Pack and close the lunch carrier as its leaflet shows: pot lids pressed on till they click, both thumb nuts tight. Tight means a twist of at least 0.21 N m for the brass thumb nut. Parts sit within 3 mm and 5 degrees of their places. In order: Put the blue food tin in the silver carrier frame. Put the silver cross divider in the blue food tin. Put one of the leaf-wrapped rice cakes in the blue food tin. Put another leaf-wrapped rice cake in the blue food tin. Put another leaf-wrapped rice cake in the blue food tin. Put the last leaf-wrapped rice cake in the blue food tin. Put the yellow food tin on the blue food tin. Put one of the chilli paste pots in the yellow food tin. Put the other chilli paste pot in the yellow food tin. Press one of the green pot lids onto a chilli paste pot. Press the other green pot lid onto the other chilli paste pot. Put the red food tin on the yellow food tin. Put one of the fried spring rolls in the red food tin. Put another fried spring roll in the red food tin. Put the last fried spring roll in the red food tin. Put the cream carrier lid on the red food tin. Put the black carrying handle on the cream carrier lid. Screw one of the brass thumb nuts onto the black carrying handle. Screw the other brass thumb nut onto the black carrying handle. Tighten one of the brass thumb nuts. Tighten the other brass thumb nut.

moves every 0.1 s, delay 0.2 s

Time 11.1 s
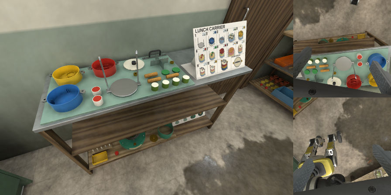C547 R572495286500600500600500500110e603475231 L488488304500600500400500500110e434467271 E500546

B500500462
B500500476
L499499500
R499500501 L498500500
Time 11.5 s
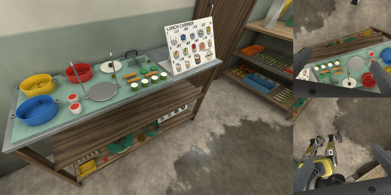C547 R572495286500600500600500500110e603475231 L488488304500600500400500500110e434467271 E500546

hold
hold
hold
hold
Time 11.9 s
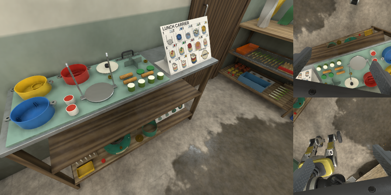C547 R572495287500600500600500500110e603474231 L488488303500600500400500500110e433467271 E500546

B503500500
B512500500
B524500500
B536500501
B546500501
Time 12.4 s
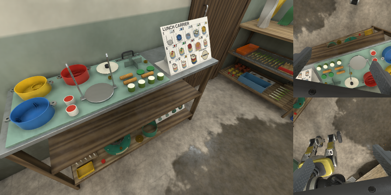C546 R572495287500600501600500500110e603475232 L488488303500600500400500500110e433467272 E500546

B554500501
B560500501
B564500501
B566500501
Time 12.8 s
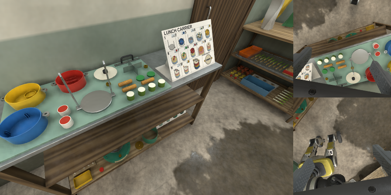C546 R572495287500600500600500500110e603474231 L488488303500600500400500500110e433467271 E500546

B565500501
B561500501
B555500501
B548500501
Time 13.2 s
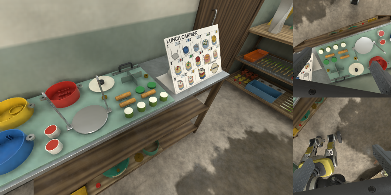C547 R572495287500600500600500500110e603474231 L488488304500600500400500500110e433467271 E500546

B539500501
B529500501
B517500500
B506500501
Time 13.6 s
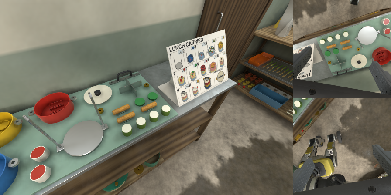C547 R572495287500600500600500500110e603474232 L488488304500600500400500500110e433467272 E500546

B500500509
B499500523
R499500501 B500500538
L498501502 B500500550
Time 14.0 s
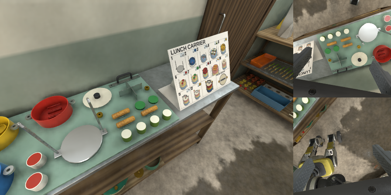C546 R572495287500600500600500500110e603474233 L488488303500600500400500500110e433467271 E500546

R499500501 B501500560
B501500567
B500500572
B500500574
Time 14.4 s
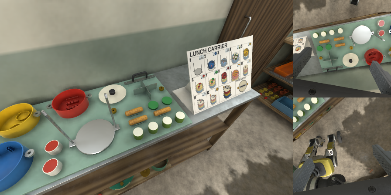C547 R572495287500600500600500500110e603474234 L488488304500600500400500500110e432467270 E500546

R499500500 B500500572
B500500568
B500500560
R501500499 B500500551
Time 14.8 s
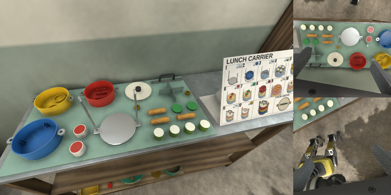C547 R572495287500600500600500500110e603474231 L488488304500600500400500500110e433467271 E500546

B500500539
B500500525
B500500511
R501500499 L502500500
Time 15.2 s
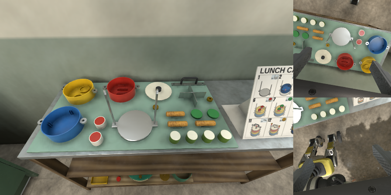C547 R572495287500600500600500500110e603474231 L488488304500600500400500500110e433467271 E500546

hold
hold
L499500500
hold
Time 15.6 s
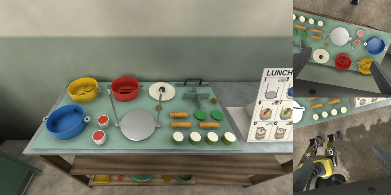C547 R572495287500600500600500500110e603474231 L488488304500600500400500500110e433467271 E500546

hold
hold
L500501501
L497504505500496500500
L491509514500490499500e491508509
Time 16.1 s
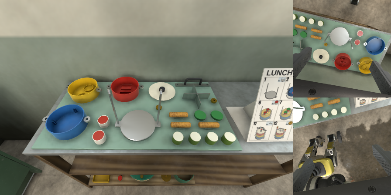C547 R572495287500600500600500500110e603474231 L488488304500600500400500500110e433467271 E500546

L483517524499484498500e484515517
L476526533499478498500e478521521
L471535539499471498500e473527523
L466544542498466498500e469533524
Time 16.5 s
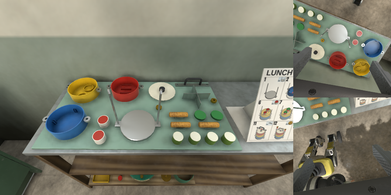C547 R572495287500600500600500500110e603474231 L480497315503600499404502472110e427473277 E500546

L461551543498463498500e466539522
L456558541499460499500e464544518
L454561536499459501500e465546513
L455562529499461502500e468545508
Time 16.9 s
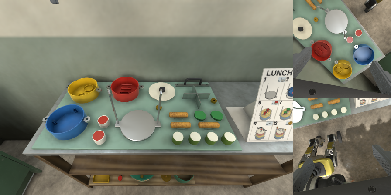C547 R572495287500600500600500500110e603474231 L465517331505600499429503430110e413489287 E500546

L457559521499464502500e471542503
L461554515500467502500e474538499
L466545510500472503500e479530496
L474534505500479503500e485520495
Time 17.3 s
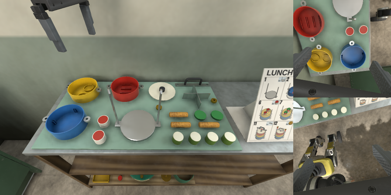C547 R572495287500600500600500500110e603474231 L445545342503600500482500402110e400508289 E500546

L483522502500487502500e490514496
L492510501500494501500
hold
L500500500
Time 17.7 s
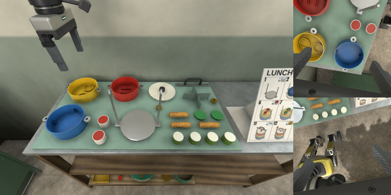C547 R572495287500600500600500500110e603474231 L438553343500600500499500400110e395515287 E500546

hold
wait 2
R503501500500502501500
R507503500501505502500
R512505500502508503500
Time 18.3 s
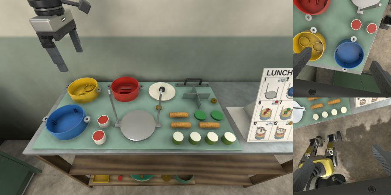C547 R572495287499600500600501499110e604475231 L438553343500600500499500400110e395514287 E500546

R516507499502512504500
R519510499502515505500
R522513500502518506500e515518488
R524517501502520508500e517522487
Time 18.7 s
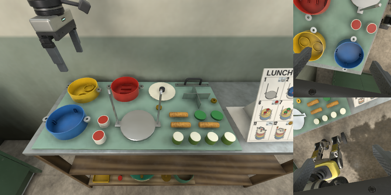C547 R580499286493600504597508479110e609480228 L438553343500600500499500400110e395514287 E500546

R525522501502521509500e519528488
R523527503501522511500e521534491
R520531505499523512500e520537495
R514535508497523513500
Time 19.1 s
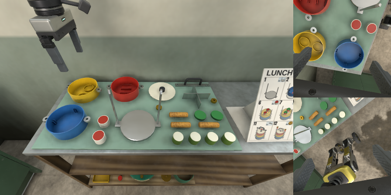C547 R589508287482598510586521453110e617492223 L438553343500600500499500400110e395514287 E500546

R507538512496522513500
R500540516495520514500
R491541519494518514500e513546518
R482539522493516513500e510546525
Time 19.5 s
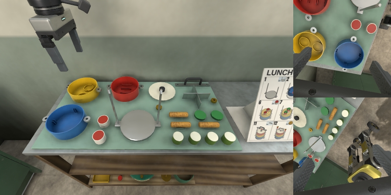C547 R593524292466593513560532427110e625510224 L438553343500600500499500400110e395514287 E500546

R474536525491513512500e505542532
R468531528490511511500e500537538 Le500500499
R465527529490509509500e496531542
R464521531490508506500e492524544
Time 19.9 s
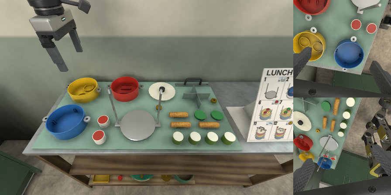C547 R583540303451587510537531412110e627529238 L438553343500600500499500400110e395514287 E500546

R464520531489507504500e488517545
R463516530489505501500e484509547
R464514529489505498500e481502546
R465512528490505495500e478496545
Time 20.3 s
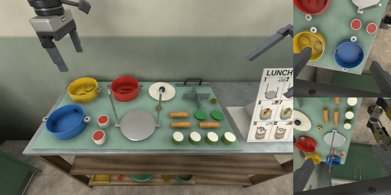C547 R567549316447585501526517405110e622537258 L438553343500600500499500400110e395514287 E500546

R466511526492504492500e477490541
R468509523494504489500e476486537
R472507521495505487500e476481533
R475505519497506486500e474480529
